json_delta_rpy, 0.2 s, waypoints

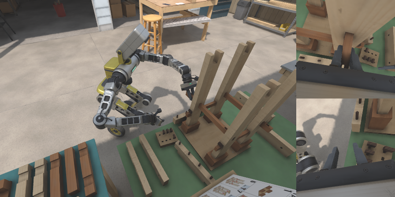R 419 -247 158, 32 66 -68, 91 -41 2, 39. L 615 -113 322, 47 -47 -75, -71 -70 0, 19. Base. Camera 558 -932 1077, -23 67 -71, 95 32 -1

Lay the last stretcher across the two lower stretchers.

{"right": {"position": {"x": 0.0, "y": 0.0, "z": -0.1}}, "left": {"position": {"x": 1.0, "y": -1.1, "z": -0.1}, "rotation": {"roll": 0.0, "pitch": -0.5, "yaw": 0.0}, "grip": 0.00}}
